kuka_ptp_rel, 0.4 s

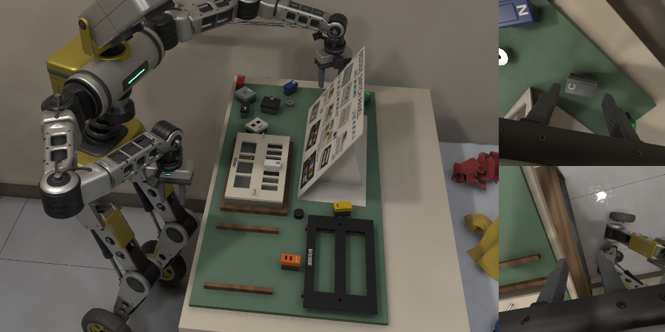R joints 95 55 -95 132 92 -88 -33, 320 -180 130, 0 0 -100, -94 -34 0, 40. L joints 95 64 -110 53 -79 79 126, 469 564 84, 0 0 -100, 66 75 0, 60. Torso joints 402. Base. Camera 1015 -1145 1311, -33 66 -67, 89 45 1

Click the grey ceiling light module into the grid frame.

L: PTP_REL {A1 -3.15, A2 -0.69, A3 0.08, A4 -0.59, A5 0.84, A6 -2.89, A7 -0.05}
